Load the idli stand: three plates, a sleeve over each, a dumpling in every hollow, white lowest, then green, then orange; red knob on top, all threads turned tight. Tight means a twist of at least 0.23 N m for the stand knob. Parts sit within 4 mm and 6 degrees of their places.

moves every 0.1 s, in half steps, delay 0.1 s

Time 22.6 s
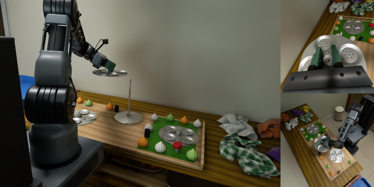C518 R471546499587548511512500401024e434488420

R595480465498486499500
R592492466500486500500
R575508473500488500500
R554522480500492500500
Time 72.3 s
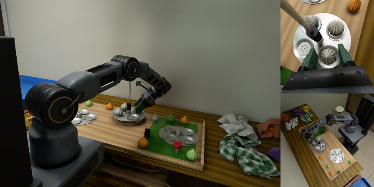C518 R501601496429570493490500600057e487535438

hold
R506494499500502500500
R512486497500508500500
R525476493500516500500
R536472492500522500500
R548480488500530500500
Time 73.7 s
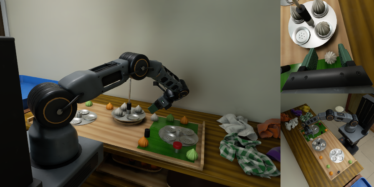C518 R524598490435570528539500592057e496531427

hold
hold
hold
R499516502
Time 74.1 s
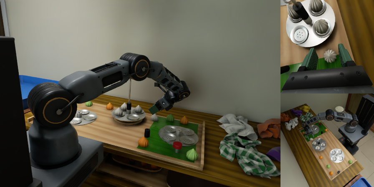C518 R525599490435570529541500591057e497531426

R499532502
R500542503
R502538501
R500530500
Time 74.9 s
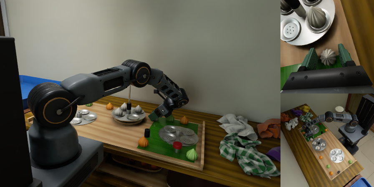C518 R525609490435570529541500591057e498538428

hold
R500500500498500499479
hold
R500500500500500500500
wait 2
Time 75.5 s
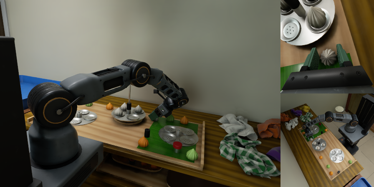C518 R525609490435571529541500591045e498538428

hold
hold
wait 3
R500500497
hold
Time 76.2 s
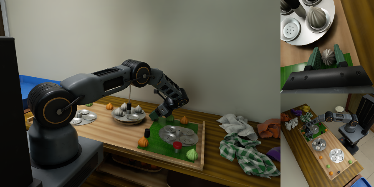C518 R525609490435571529541500591037e498538428

hold
hold
R500486500
R499468502
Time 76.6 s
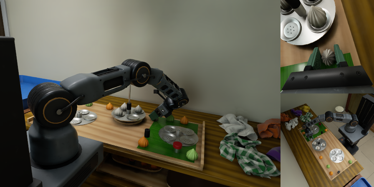C518 R525609490435571529541500591037e498537427

R499448502
R500434500
R500412500
R497394500500502500500
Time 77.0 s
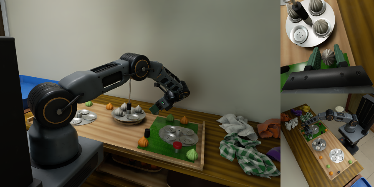C518 R525597490435571529541500591037e497531426

R493388500
R493386500500502500500
R491386498500502500500
R488388499500504500500
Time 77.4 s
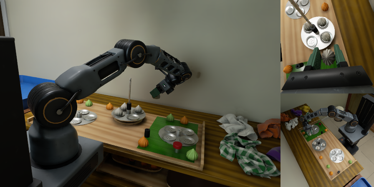C518 R523573490436571530542500591037e493519423

R487386498500504500500
R486386499500504500500
R484388498502506501500
R480390497500506503500
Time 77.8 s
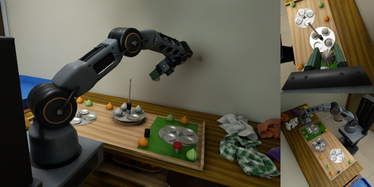C518 R520549489437571532545500589037e488509420

R475390497499506502500
R472390497500508500500
R468390496500510500500
R463394493500512500500
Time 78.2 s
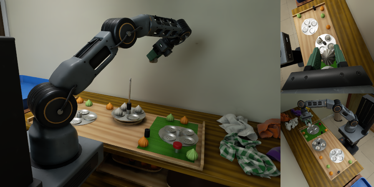C518 R515526488439571535550500587037e483502417

R455398494500514500500
R448402494502516501500
R439406492502518501500
R431412489500520500500
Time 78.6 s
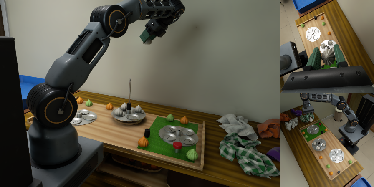C518 R505505487443571542559500581037e475494412

R424416489500522500500
R424418489500522500500
R433414490500518500500
R440410491500516500500
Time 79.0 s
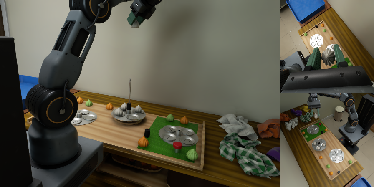C518 R489487485450571550571500571037e462484403

R449420492500514500500
R456436492502510501500
R474464495502506501500
hold
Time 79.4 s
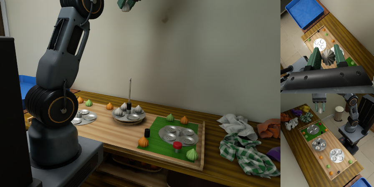C518 R478471483455571554577500564037e457482401

hold
hold
hold
R492492497
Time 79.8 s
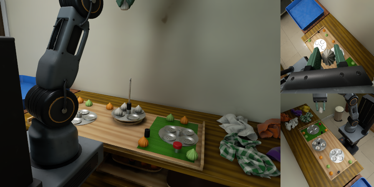C518 R478471483455571555577500564037e456482400

R489488495
R500502493500496500500
R519524491500490500500
R539552491500484500500
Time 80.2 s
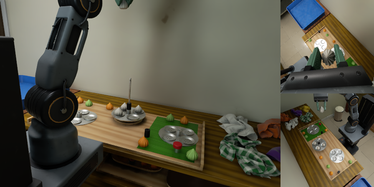C518 R477471481454571554576500565037e456482400

R548572488500482500500
R547590490498482499500
R542602491498484499500
R530608492500488500500
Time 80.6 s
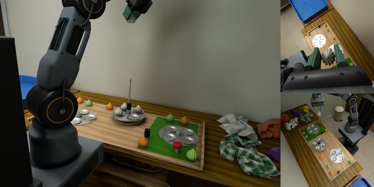C518 R487487480448571547567500574037e458482399

R522610494500492500500
R516612495498494499500
R515614496498494499500
R512612497
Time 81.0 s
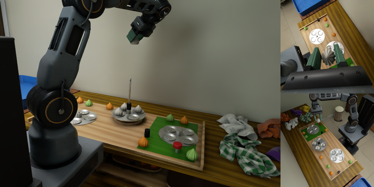C518 R492511479445571544562500578037e459482398

R510610497500498500500
R507612498500496500500
R507612498
R507614498498498499500
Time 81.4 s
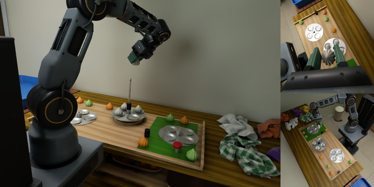C518 R494535478443570543560500580037e461483400

R504612498
R503610500500498500500
R503612500
R503612500
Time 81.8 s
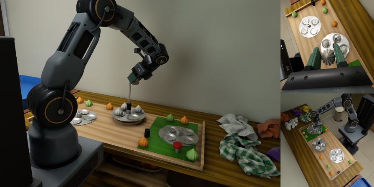C518 R495562478443570542559500581037e469488406

R501612498
R501610498
R501606498
R501592498
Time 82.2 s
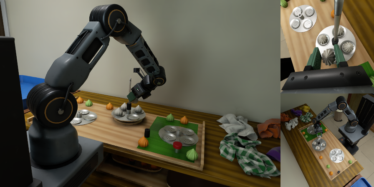C518 R495583478443570542559500580037e475493412

R500570497
R500550500
R500536500
R500520500
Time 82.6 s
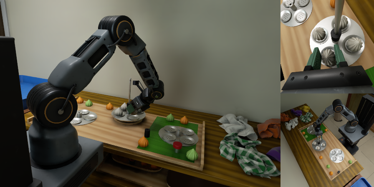C518 R495597478443571542559500580037e480501417

hold
hold
R500500500500498500500
hold
hold
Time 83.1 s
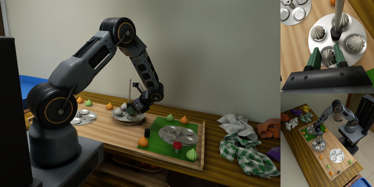C518 R495599478443571542559500581037e481502418

R502504501
R500510503
R500514503
R500510500
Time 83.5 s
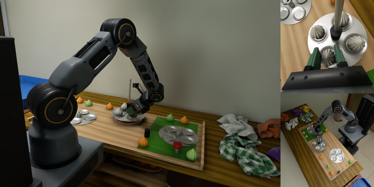C518 R495600478443571542559500581037e482503418

R500506500
hold
hold
hold
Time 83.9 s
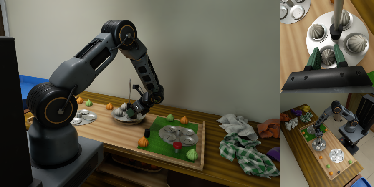C518 R495601478443571542559500581037e482504419

R500500500500500500521
hold
hold
hold
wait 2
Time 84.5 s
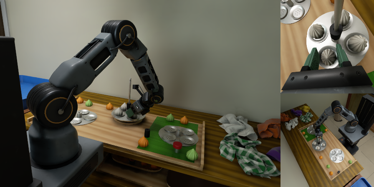C518 R495601478443571542559500581051e482504419

hold
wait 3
R508492496500500500484
R516482492502502501500
R533470485504502505500
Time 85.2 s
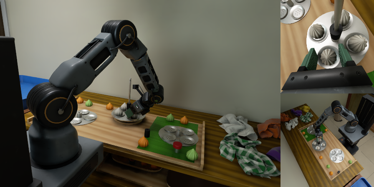C518 R496601478443571542559500581058e482503419

R552466476504500508500
R574472467507500510500
R590482459509502512500
R596494454509502512500
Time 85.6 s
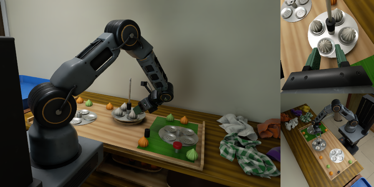C518 R509594472439565545560500580042e490506413

R599498453509500512500
R599500456508500513500
R598502455508502513500
R598506455509502512500
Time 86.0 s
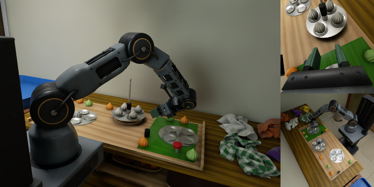C518 R527593463434558549560500580042e499515409

R591510457509502512500
R571520468507502510500
R551530478505500506500
R528532489503500502500
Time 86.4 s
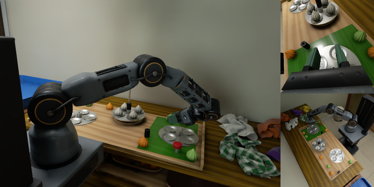C518 R546595454431549553561500579042e510532404

R510526497
hold
R499504502
hold
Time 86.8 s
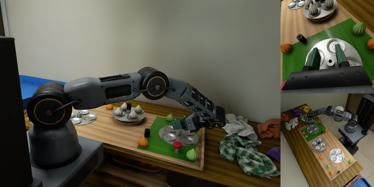C518 R550601453430547554561500580042e512540403

hold
R502514501
R504528501
R503532502
R502524501
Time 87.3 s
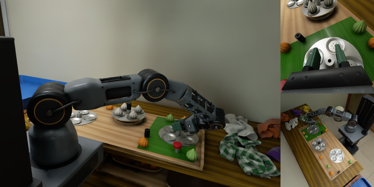C518 R550604453430547553561500580042e513543403

R500514500
hold
hold
hold
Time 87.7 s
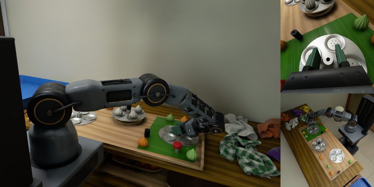C518 R550607453430547554561500579042e513546403

R500500500500500500460
R500500500500500500460
R499500502500500500460
R499498502500500500463
hold
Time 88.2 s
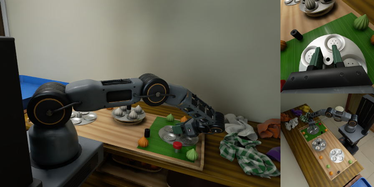C518 R550607453430547554561500579024e513546403

hold
R500494500
R500486500
R497468500
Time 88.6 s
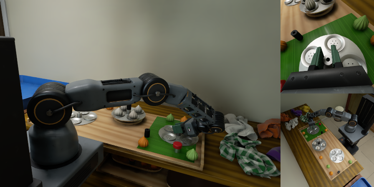C518 R550606453430547554561500579023e513546403

R490448503
R478428509500502500500
R461416519
R449414525500502500500
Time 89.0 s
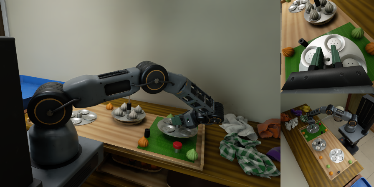C518 R547594455431547554562500579023e511535403

R443414527500502500500
R440416528500502500500
R437418528500502500500
R439418529500504500500
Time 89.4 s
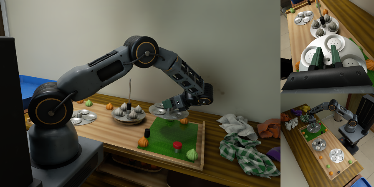C518 R533575461432547556563500577023e499511404

R439418529
R440418528502502501500
R439420529502502501500
R445428527499504502500
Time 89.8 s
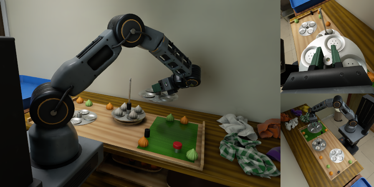C518 R521560467433547557565500576023e489500404

R455438521
R468454516
R478470509
R488484506
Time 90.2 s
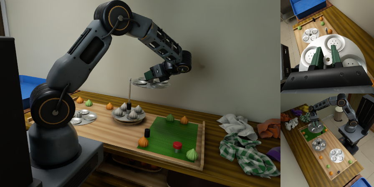C518 R512548471434547558566500575023e479492403

hold
hold
hold
R494494505
R482490514
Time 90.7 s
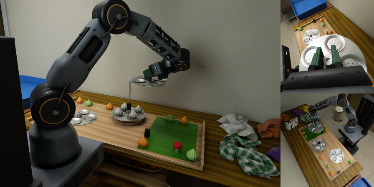C518 R511547472433547558566501575023e478491402

R465486531
R450484545
R433490560501502498500
R426498567
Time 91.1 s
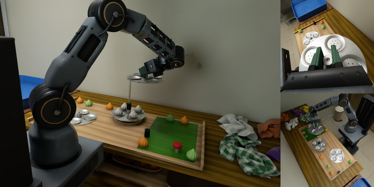C518 R504544478433547558566501575023e474489404

R433508560
R444514549
R464514533
R479512519
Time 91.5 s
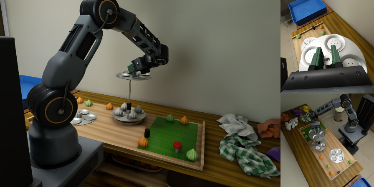C518 R490546490434547559566500575023e468488407

R491508508
hold
hold
hold
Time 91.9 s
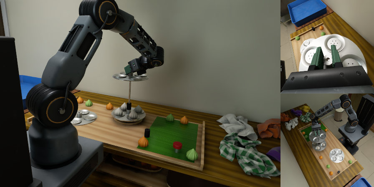C518 R487547493434547559567500575023e467488409

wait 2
R501502498
R500508497
R500510497
R501510498
R500510500
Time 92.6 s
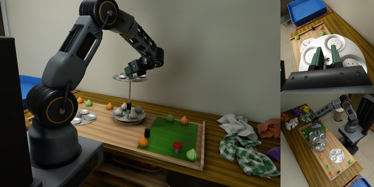C518 R487549492434547559567500575023e468489409

R500510500
R500510500
R500510500
R500510500
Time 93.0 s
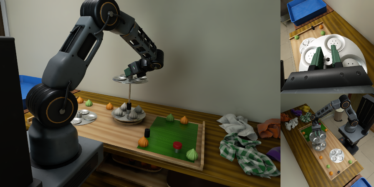C518 R488551493434547559566500575023e468489409

R500510500
R500510500
R501510498
hold
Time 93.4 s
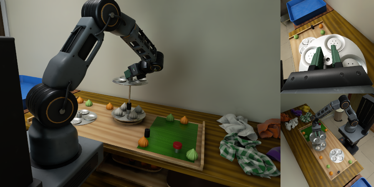C518 R488553493434547559567500575023e469490410

hold
hold
hold
R499512502
R499526502
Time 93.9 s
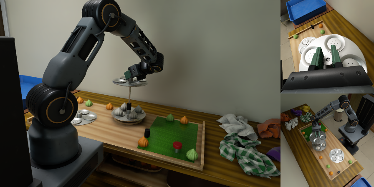C518 R488554492434547559567500575023e469490410

R500542500
R500556497500498500500
R498566499
R500570500
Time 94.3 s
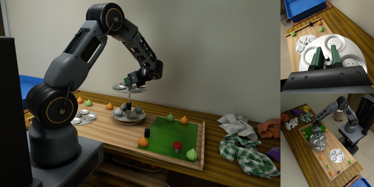C518 R487564492434547558566500575023e472493413

R500570500
R501564498
R498556499
R498546499
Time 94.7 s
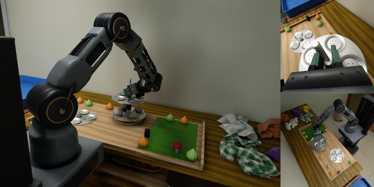C518 R488578493434547558566500575023e477498418

R500532500
R500520500
hold
hold
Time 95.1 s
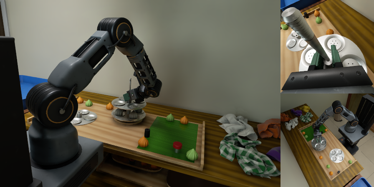C518 R488584493434547558566500575023e479502420

R500500500
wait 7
R500500500500500500519
hold
hold
hold
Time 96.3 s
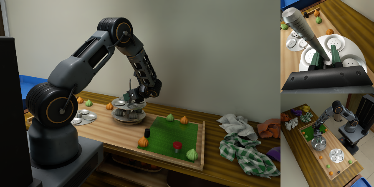C518 R488584493434547558566500575027e479502420

hold
hold
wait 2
R503498492
R510494483
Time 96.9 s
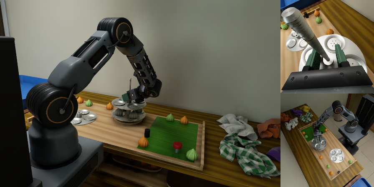C518 R488584492434547558566500575042e479502420

R527484470
R541480461
R545484449502500501500
R543492438500498503500
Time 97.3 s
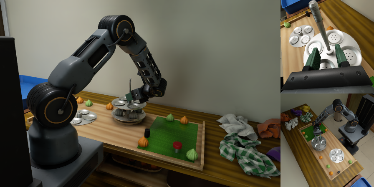C518 R494581486434547559566500575042e480500417

R541498421
R539502410500496500500
R540516405
R539532407
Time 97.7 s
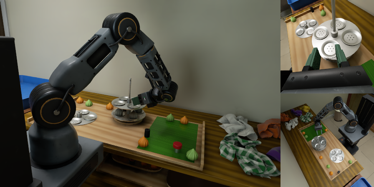C518 R503581468433546558565500576042e485499409

R538548414498498499500
R533558425
R524562443
R517558463500498500500
